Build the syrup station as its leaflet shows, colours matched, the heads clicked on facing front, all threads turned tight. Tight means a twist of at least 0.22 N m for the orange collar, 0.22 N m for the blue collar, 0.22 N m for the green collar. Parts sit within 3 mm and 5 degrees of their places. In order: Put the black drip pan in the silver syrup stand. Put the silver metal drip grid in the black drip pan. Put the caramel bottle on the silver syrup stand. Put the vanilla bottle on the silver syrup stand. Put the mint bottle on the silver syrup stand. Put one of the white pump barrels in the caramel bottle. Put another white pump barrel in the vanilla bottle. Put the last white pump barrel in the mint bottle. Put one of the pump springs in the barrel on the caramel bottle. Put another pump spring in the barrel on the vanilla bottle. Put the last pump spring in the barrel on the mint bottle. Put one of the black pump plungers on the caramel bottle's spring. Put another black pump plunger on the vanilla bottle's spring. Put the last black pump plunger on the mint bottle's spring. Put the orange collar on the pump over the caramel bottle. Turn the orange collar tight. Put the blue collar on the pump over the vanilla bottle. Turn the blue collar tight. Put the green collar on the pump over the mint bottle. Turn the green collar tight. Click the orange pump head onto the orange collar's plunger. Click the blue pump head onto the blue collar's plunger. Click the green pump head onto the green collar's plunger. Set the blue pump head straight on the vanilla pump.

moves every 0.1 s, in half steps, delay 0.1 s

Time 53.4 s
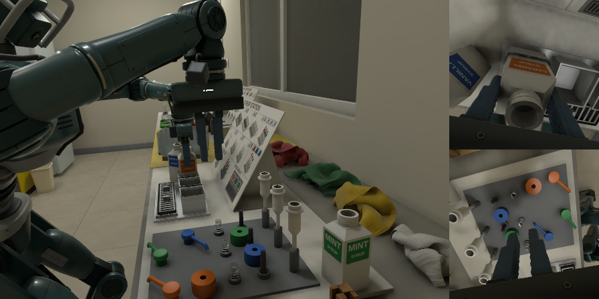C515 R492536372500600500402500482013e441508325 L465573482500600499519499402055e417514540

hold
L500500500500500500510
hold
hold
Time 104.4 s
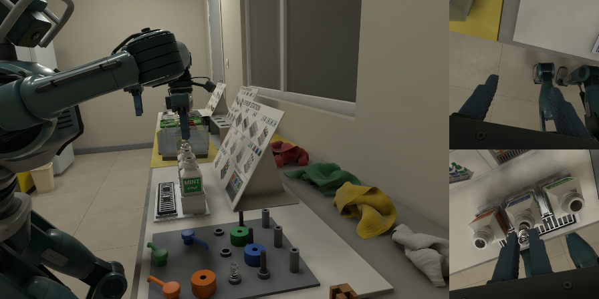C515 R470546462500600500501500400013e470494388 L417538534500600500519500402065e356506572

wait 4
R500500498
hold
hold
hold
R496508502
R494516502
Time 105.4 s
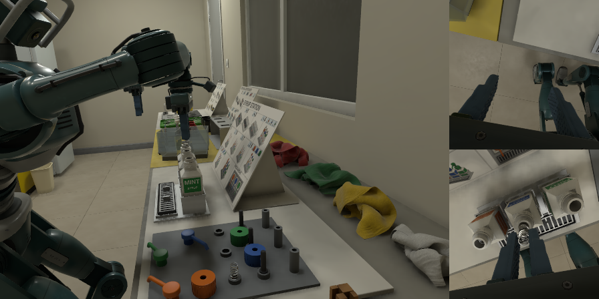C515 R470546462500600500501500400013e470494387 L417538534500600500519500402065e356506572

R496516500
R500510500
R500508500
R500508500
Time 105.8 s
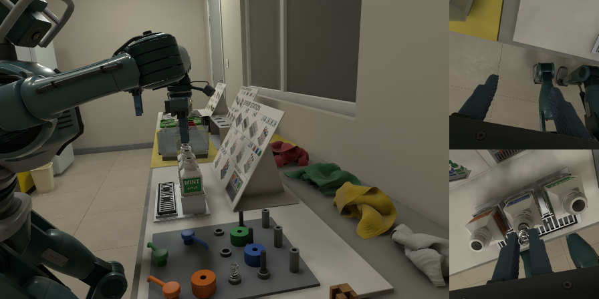C515 R469549462500600500501500400013e471496387 L417538534500600500519500402065e356506572

R500506500
hold
hold
hold
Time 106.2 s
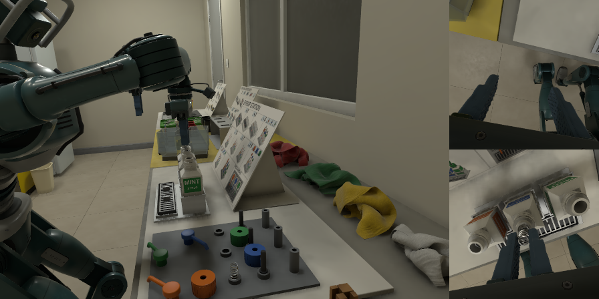C515 R469550462500600500501500400013e471496387 L417538534500600500519500402065e356506572

R500518500
R500534500500500500512
R500526500
R500508500
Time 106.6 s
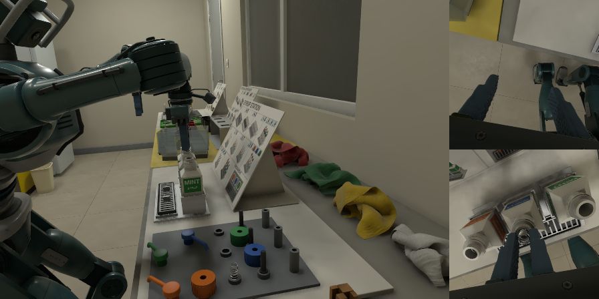C515 R469555462500600500501500400019e471498388 L417538534500600500519500402065e356506572

hold
hold
R500492500
R502482494
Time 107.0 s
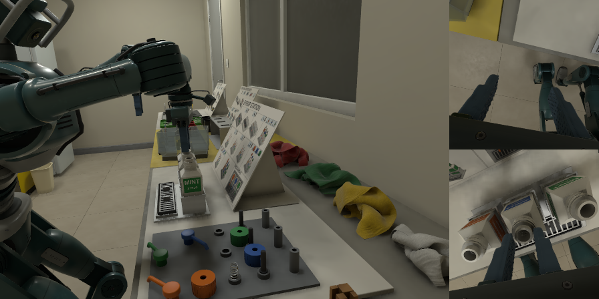C515 R469555462500600500501500400025e471499388 L417538534500600500519500402065e356506572

R511470472500506500500
R520466445500512500503
R528482415500520500500
R533506395500524500500e483504399
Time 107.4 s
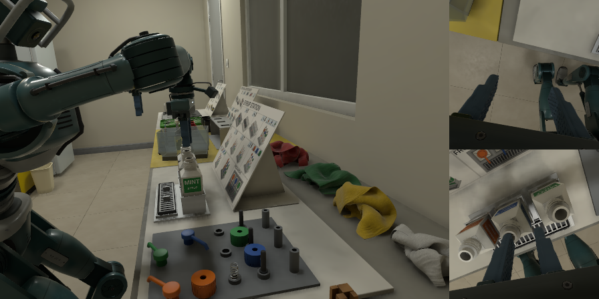C515 R472549453500600501495501400028e471496381 L417538534500600500519500402065e356506572

R537522387498526500500
R537528389498530500500
R535534389498532500500
R535538389500532500500
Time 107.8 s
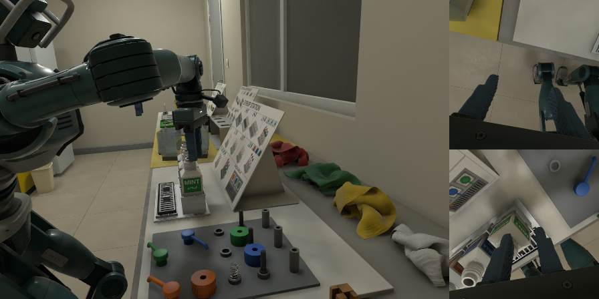C515 R480554429500600500473500404028e466500359 L417538534500600500519500402065e356506572

R535538391500532500500
R535540393498532500500e452520427
R535542393498532500500
R535542393498532500500
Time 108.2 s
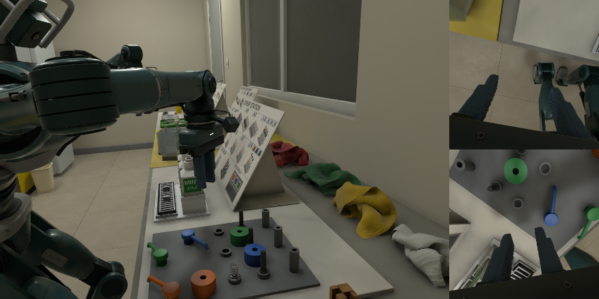C515 R487563405500600500451500413028e456506340 L417538534500600500519500402065e356506572

R535546393498530500500
R535546393500528500500
R533544397500526500500
R531542403498522500500
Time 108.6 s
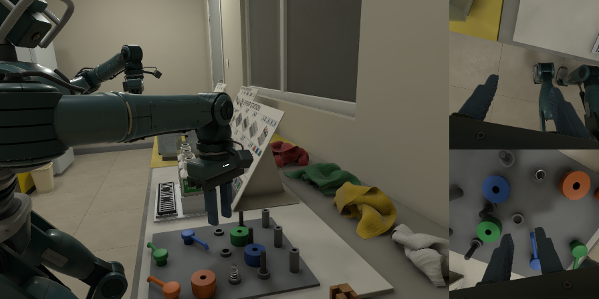C515 R495573381500600501432500427028e445511328 L417538534500600500519500402065e356506572

R524536423498516500500
R518524446498510498500
R509512472
R504504490500502500500
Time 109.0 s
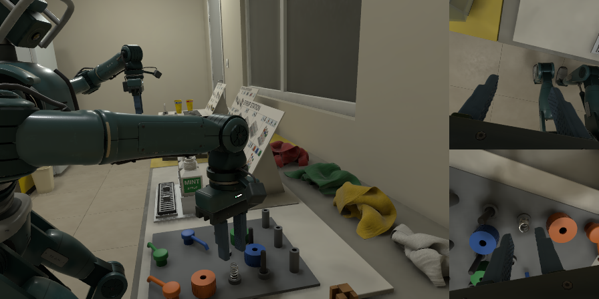C515 R499579366500600500425500434028e440514324 L417538534500600500519500402065e356506572

R500500500
hold
hold
hold
hold
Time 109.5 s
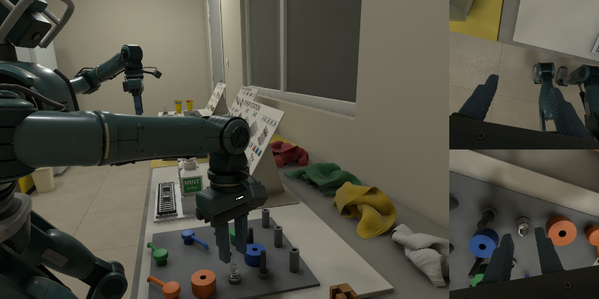C515 R500580366500600500424500435028e440514324 L417538534500600500519500402065e356506572

R500500502
hold
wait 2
R500512500
R500524502
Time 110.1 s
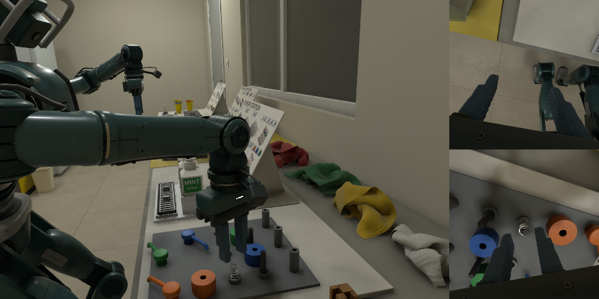C515 R500580366500600500424500435028e440514324 L417538534500600500519500402065e356506572

R498532500
R500532500
R500522500
hold
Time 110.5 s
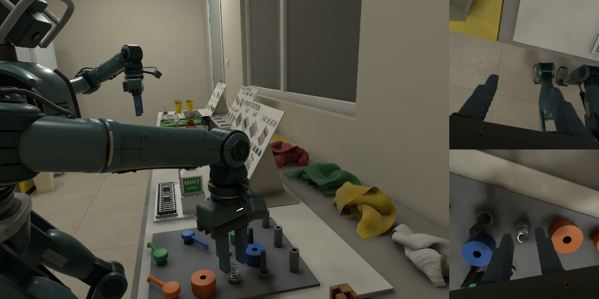C515 R499586366500600500424500435028e441515324 L417538534500600500519500402065e356506572

hold
R500500500500498500483
hold
hold
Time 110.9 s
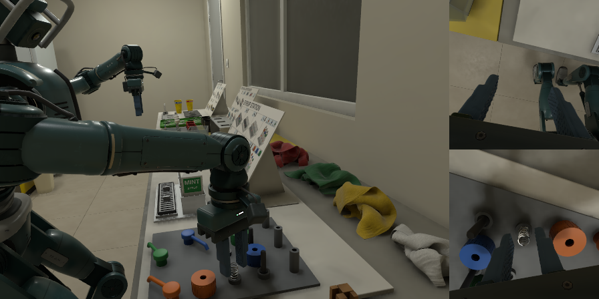C515 R500587367500600500425500434027e441515325 L417538534500600500519500402065e356506572

hold
hold
hold
R500484500
R498464506
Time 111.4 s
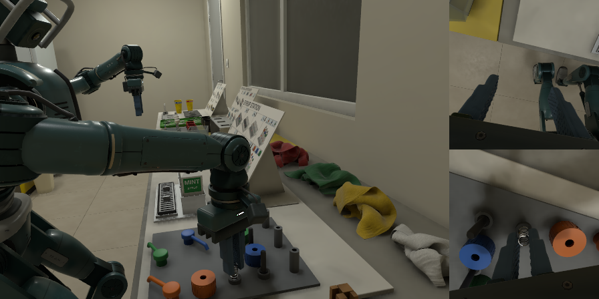C515 R500587366500600500425500434013e441515325 L417538534500600500519500402065e356506572

R491440530500492500500e500484502
R482424556500480500500e508478508
R474422583500472500500
R465432599500466500500
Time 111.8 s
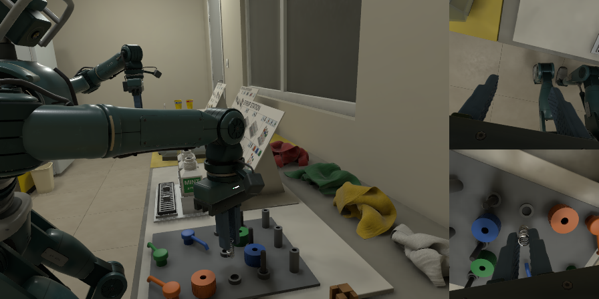C515 R497575373500600500430500429013e441512325 L417538534500600500519500402065e356506572

R463440609500462500500
R461446611500460500500
R461448615502458502500e550466555
R461452615502458502500
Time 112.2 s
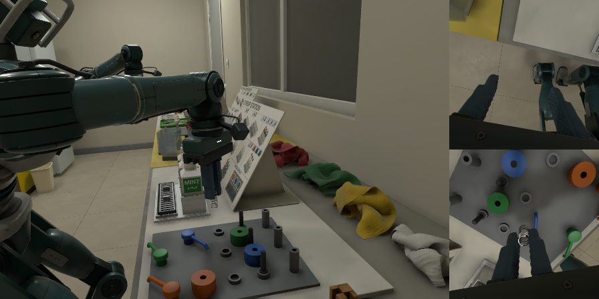C515 R489561396501600499453500412013e450508333 L417538534500600500519500402065e356506572

R461454617500460500500
R459458617500460500500
R459464615500464502500
R463470609502470502500e535468593
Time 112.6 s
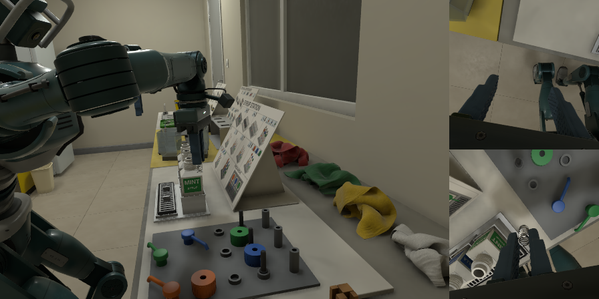C515 R481550421501600499483500402013e462500350 L417538534500600500519500402065e356506572

R469482587502478500500
R478492557502486500500
R489500532502492500500
R496502514
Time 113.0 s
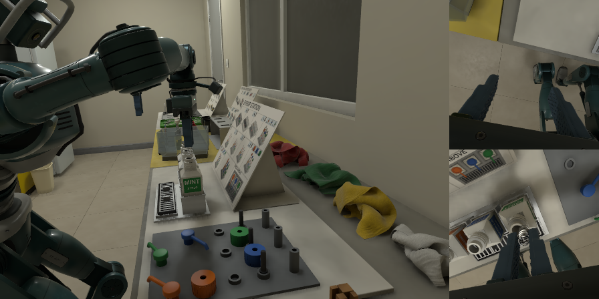C515 R474546440500600500500500400013e468495366 L417538534500600500519500402065e356506572

hold
R500500500
hold
hold
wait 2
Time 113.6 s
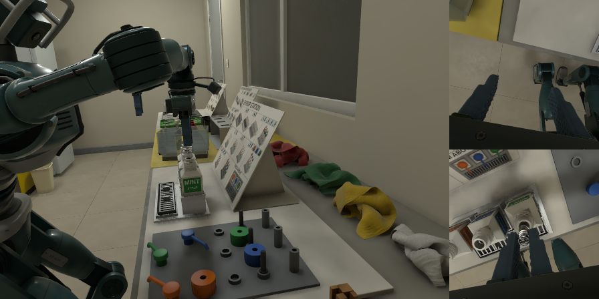C515 R473546442500600500502500400013e468495368 L417538534500600500519500402065e356506572

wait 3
R498508500
R498514500
R498514500
R500512500
R500510500
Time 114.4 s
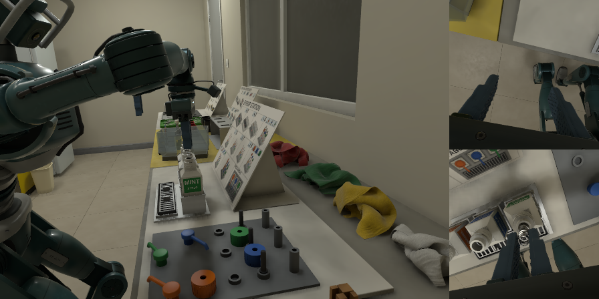C515 R473548442500600500502500400013e468496368 L417538534500600500519500402065e356506572

R500508500
hold
R500502500
hold
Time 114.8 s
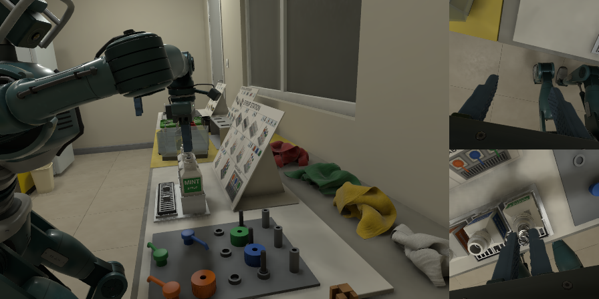C515 R473550442501600500502500400013e468497368 L417538534500600500519500402065e356506572

hold
R500518500
R500534500500500500512
R500526500
hold
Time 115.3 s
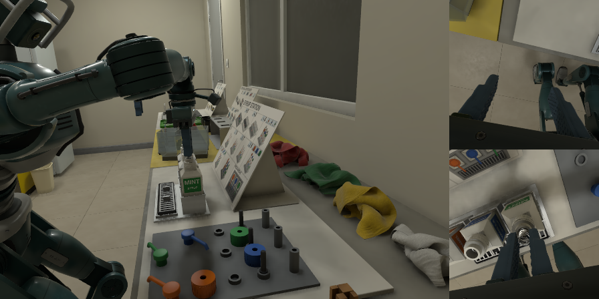C515 R473554442500600500501500400019e469499368 L417538534500600500519500402065e356506572

hold
hold
R500492500
R504486496500502500500
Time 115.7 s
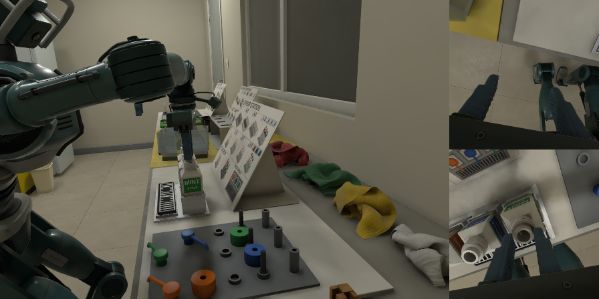C515 R473555442500600500501500400025e469500368 L417538534500600500519500402065e356506572

R525482477500514500500
R547486453500528500500
R566508434500544500500e484506448
R576534424500556500500e483514450
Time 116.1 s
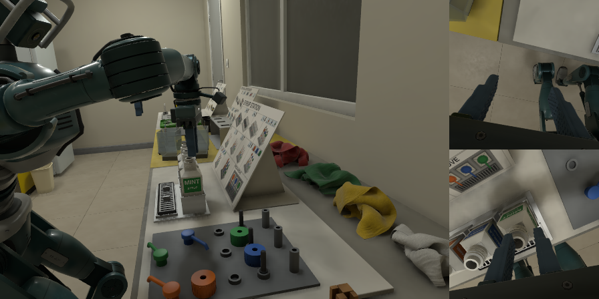C515 R478552437500600500491500400025e467499363 L417538534500600500519500402065e356506572

R578550422500562500500
R574560426500562500500
R568568432500558500500
R560572440500552500500
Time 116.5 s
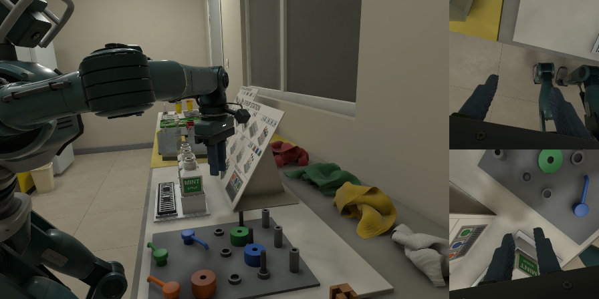C515 R495562421500600500448500414025e464504353 L417538534500600500519500402065e356506572

R541564457498538500500
R523550477498522498500
R508528492500510498500
hold
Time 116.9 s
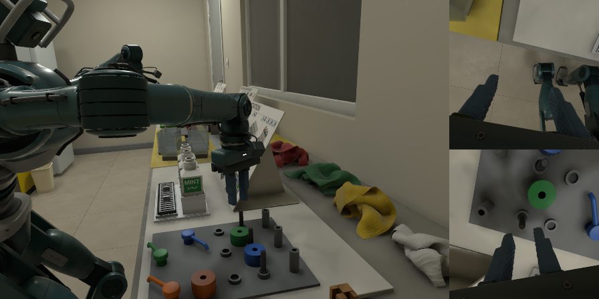C515 R504575411499600500425499434025e463510350 L417538534500600500519500402065e356506572

hold
hold
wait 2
R500498502
hold
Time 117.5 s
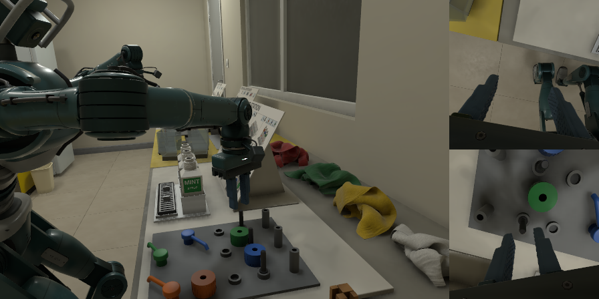C515 R505576411500600500424500435025e463510350 L417538534500600500519500402065e356506572

hold
hold
R502514498
R504530496
R502544498
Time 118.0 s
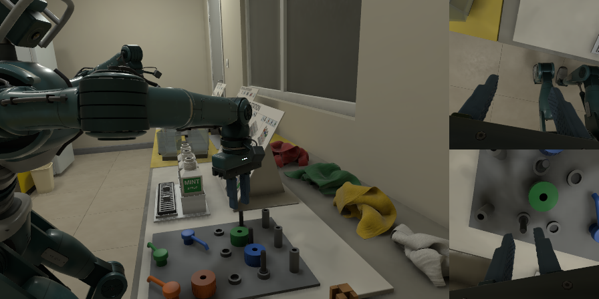C515 R505577411500600500424500435025e463511350 L417538534500600500519500402065e356506572

R500546500500500500482
R500530500
hold
hold
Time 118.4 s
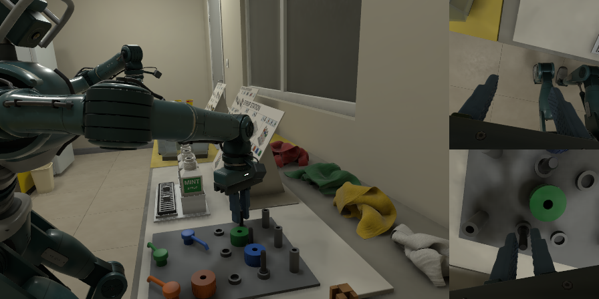C515 R505586410500600500424500435013e464514351 L417538534500600500519500402065e356506572

R500496500e498492498
R500482500e498486498
R498462504500498500500
R485436528500490500500
